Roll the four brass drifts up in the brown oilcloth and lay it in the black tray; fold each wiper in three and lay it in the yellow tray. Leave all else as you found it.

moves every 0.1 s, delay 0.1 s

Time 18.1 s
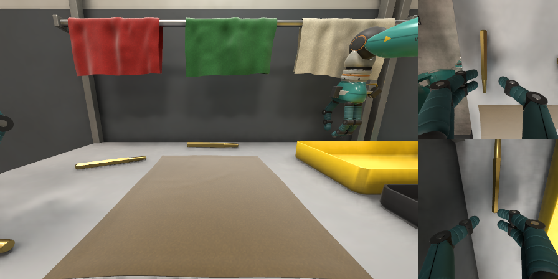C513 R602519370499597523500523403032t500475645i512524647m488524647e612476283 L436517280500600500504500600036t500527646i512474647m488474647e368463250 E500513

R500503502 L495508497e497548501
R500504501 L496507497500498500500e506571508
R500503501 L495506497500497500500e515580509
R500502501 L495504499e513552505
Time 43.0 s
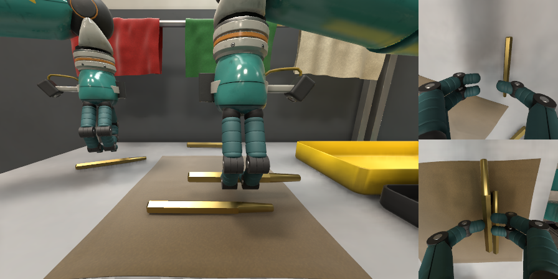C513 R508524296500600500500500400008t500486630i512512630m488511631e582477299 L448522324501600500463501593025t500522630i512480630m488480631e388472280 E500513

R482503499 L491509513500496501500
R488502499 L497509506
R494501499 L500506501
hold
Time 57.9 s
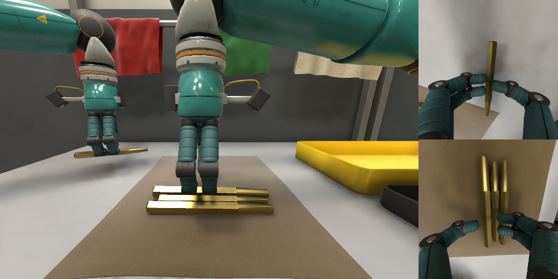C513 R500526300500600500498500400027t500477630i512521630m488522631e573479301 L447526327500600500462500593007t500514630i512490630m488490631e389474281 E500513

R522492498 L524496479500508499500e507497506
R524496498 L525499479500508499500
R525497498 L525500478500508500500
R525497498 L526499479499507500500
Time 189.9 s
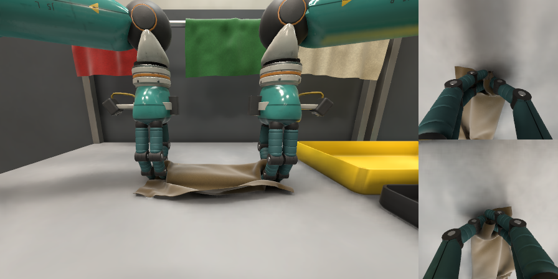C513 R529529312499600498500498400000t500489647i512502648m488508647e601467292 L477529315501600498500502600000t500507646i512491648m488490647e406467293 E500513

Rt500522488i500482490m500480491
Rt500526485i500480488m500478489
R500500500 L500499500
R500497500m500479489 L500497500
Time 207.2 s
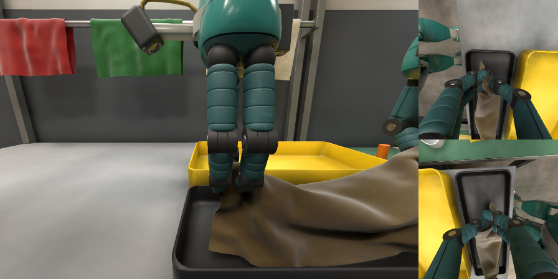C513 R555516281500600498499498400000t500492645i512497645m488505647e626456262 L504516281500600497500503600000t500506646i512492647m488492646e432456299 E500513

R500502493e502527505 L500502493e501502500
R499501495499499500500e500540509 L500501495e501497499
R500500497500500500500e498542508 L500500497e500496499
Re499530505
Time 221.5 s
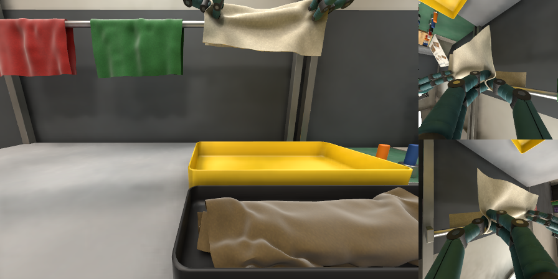C513 R557451335436542565429500430000t500496646i512505648m488504647e635462244 L502451334564542564429500571000t500506646i512496647m488496647e394450283 E500513

R500503471499499499500 L500503472498501502500e496492495
R499505471498499498500e505508484 L500506472498500502500e497490496
R499508471 L500508473498500502500
R500509474498500499500 L500509476
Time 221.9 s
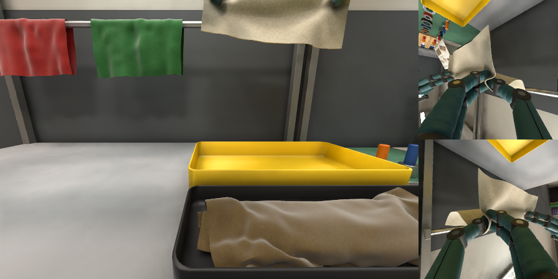C513 R557453324437544564429500429000t500496646i512505647m488504647e637461236 L501453324564544563429500571000t500506646i512496647m488496647e393448281 E500513

R501508477 L501508478499500501500
R500508481499500499500 L500508482499500501500
R500507487499500499500 L500506487
R500504492 L500504493
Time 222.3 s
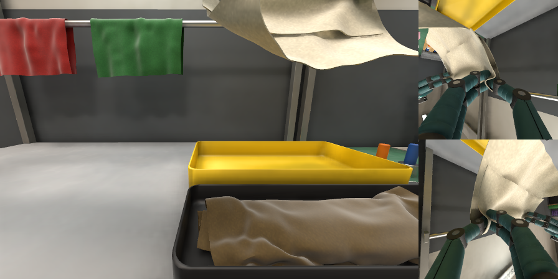C513 R557454315437546563429500429000t500496646i512505647m488504647e639470237 L501454315562546563429500570000t500506646i512496647m488496647e392444281 E500513

hold
hold
hold
L500500499
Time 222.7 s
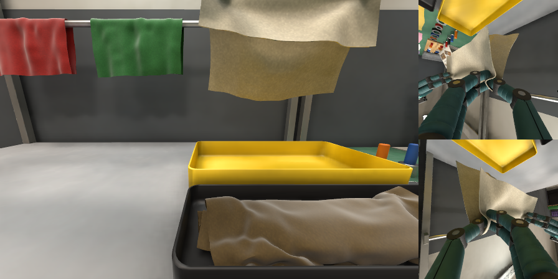C513 R557455314437547562429500429000t500496646i512505647m488504647e639471237 L501455314562547563429500570000t500506646i512496647m488496647e393445281 E500513

hold
R499500500
hold
hold
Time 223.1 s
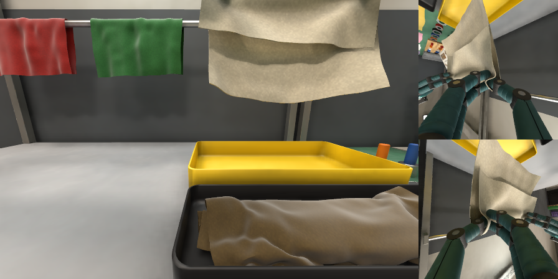C513 R557455314437547562430500429000t500496646i512505647m488504647e639471237 L501455313562547563429500570000t500506646i512496647m488496647e392445281 E500513

hold
hold
hold
hold
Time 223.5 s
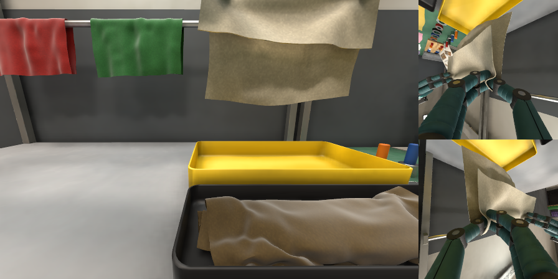C513 R557455314437547562430500429000t500496646i512505647m488504647e639471237 L501455313562547563429500570000t500506646i512496647m488496647e392444281 E500513

hold
hold
hold
hold
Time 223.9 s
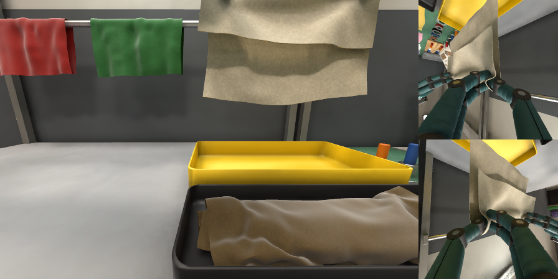C513 R557455314437547562430500429000t500496646i512505647m488504647e639471237 L501455313562547563429500570000t500506646i512496647m488496647e392444281 E500513

hold
hold
hold
hold
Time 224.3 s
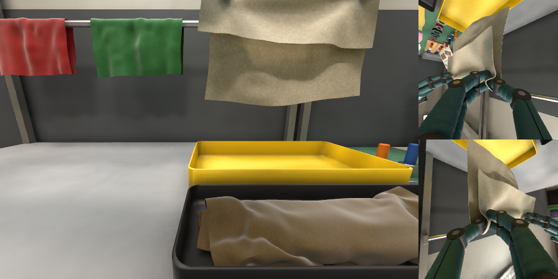C513 R557455314437547562430500429000t500496646i512505647m488504647e639471237 L501455313562547563429500570000t500506646i512496647m488496647e392445281 E500513

hold
hold
hold
hold
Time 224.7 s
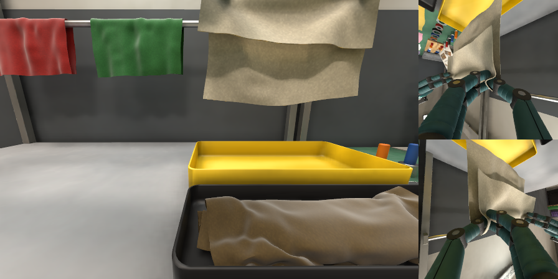C513 R557455314437547562430500429000t500496646i512505647m488504647e639471237 L501455313562547563429500570000t500506646i512496647m488496647e392445281 E500513

hold
hold
hold
hold
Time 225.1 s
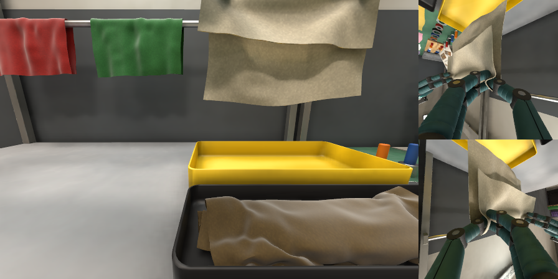C513 R557455314437547562430500429000t500496646i512505647m488504647e639471237 L501455313562547563429500570000t500506646i512496647m488496647e392445281 E500513

hold
hold
hold
hold
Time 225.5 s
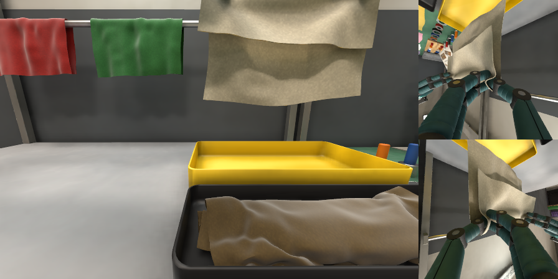C513 R557455314437547562430500429000t500496646i512505647m488504647e639471237 L501455313562547563429500570000t500506646i512496647m488496647e392445281 E500513

hold
hold
hold
hold
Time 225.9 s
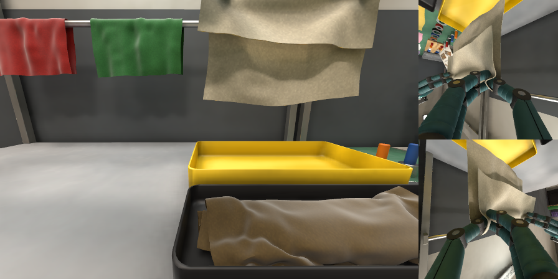C513 R557455314437547562430500429000t500496646i512505647m488504647e639471237 L501455313562547563429500570000t500506646i512496647m488496647e392445281 E500513

hold
hold
hold
hold
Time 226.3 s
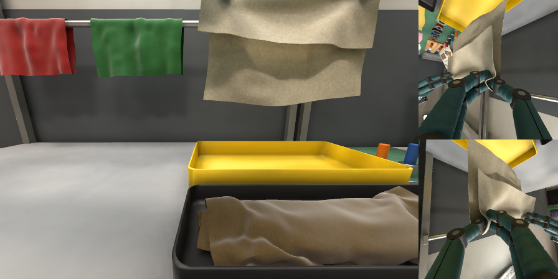C513 R557455314437547562430500429000t500496646i512505647m488504647e639471237 L501455313562547563429500570000t500506646i512496647m488496647e392445281 E500513

hold
hold
hold
hold
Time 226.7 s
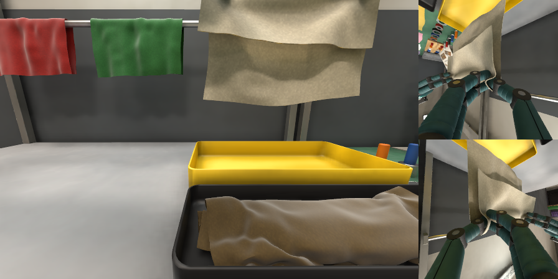C513 R557455314437547562430500429000t500496646i512505647m488504647e639471237 L501455313562547563429500570000t500506646i512496647m488496647e392445281 E500513

hold
R500502500496500499500 L500502500496500501500
R500504499492499499500 L500503500492500501500
R500505499489500500500 L500505499488500501500
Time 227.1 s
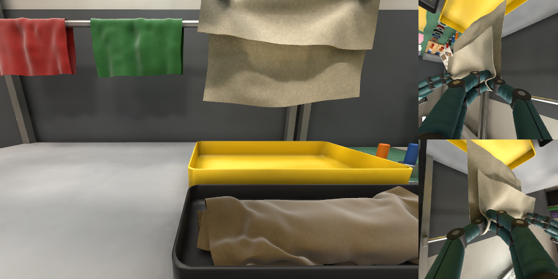C513 R557455314438550560430498429000t500496646i512505647m488504647e639469237 L501455313562550561429502570000t500506646i512496647m488496647e393444281 E500513

R500508499486500500500 L500508498486500501500e503498501
R500510499484500499500 L500510498485500501500e503498501
R500511498484500499500 L500512499484500500500
R500513498484500499500 L500513499484501500500
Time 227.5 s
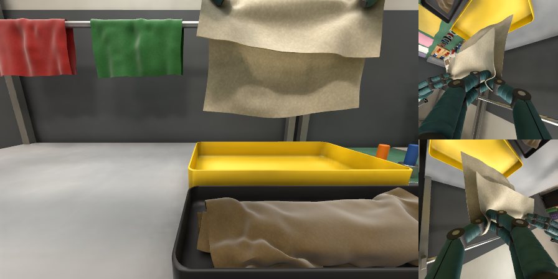C513 R557462311438562549429484431000t500496646i512504647m488504647e638463234 L502462311562562549429516569000t500505646i512496647m488496647e394446281 E500513

R500514499484499499500 L500513499484501501500
R501513499484499500500 L500513499484500501500
R502514499485500500500e479445487 L500515499485500501500
R502516499485501499500 L500516499485500501500
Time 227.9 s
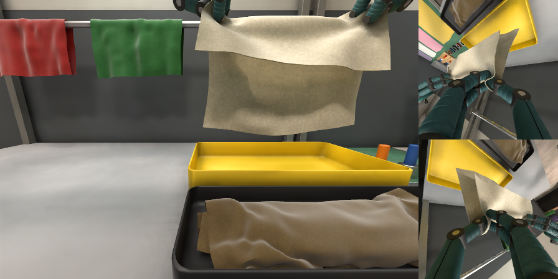C513 R557468310438572532430468436000t500496646i512504647m488504647e634446231 L502468310562572532430532563000t500505646i512496647m488496647e395449283 E500513

R500518499484501500500 L500518499484500501500
R500519499484500500500 L500520499484500500500
R500521499485500500500 L500522499485500500500
R500520499487500500500 L500521499486500500500
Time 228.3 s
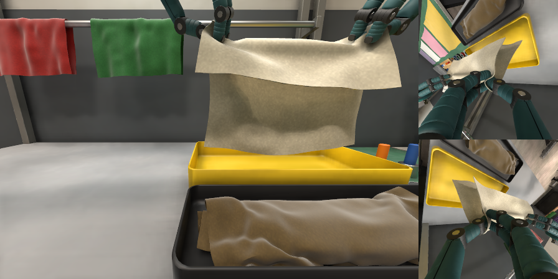C513 R557475311439578512430453446000t500496646i512504647m488504647e624426236 L501475310561578513429547553000t500505645i512497647m488496647e397453286 E500513

R500519499488500500500 L500519499488500500500
R500515498490500500500 L500515499491500500500
R500510499494500500500 L499510499494500500500
R500505499497500500500 L500505500497500500500
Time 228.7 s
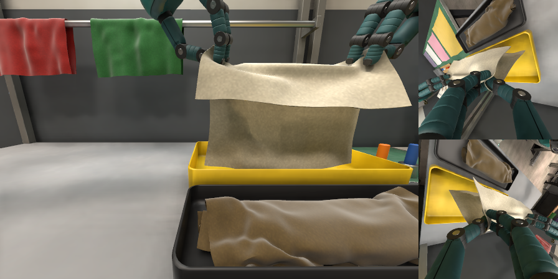C513 R557481310439579502430446453000t500497645i512504647m488504647e620423240 L502481310561579503429553546000t500505645i512497646m488496647e397456288 E500513

L500502500
hold
hold
hold
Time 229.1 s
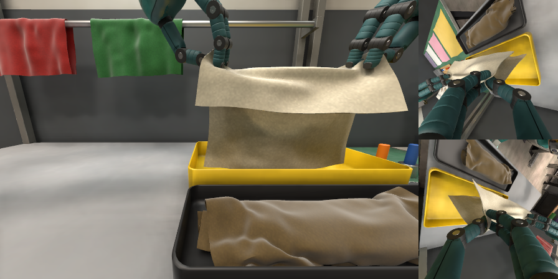C513 R557482310439579500430446454000t500497646i512504647m488503647e620423241 L501482310561579501429554545000t500505645i512497646m488496647e397457288 E500513

hold
hold
hold
hold
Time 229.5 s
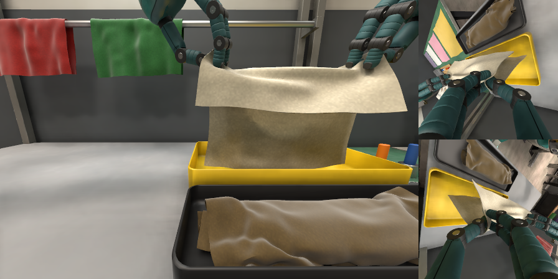C513 R557482310439579500430446454000t500497646i512504647m488503647e620423241 L501482310561579502429554545000t500505645i512497646m488496647e397457288 E500513

hold
hold
hold
hold
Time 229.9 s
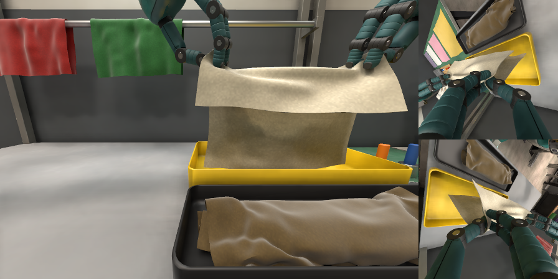C513 R557482310439579501430446454000t500497646i512504647m488503647e620423241 L501482310561579502429554545000t500505645i512497646m488496647e397457288 E500513

hold
hold
Re503503501
Re508511502
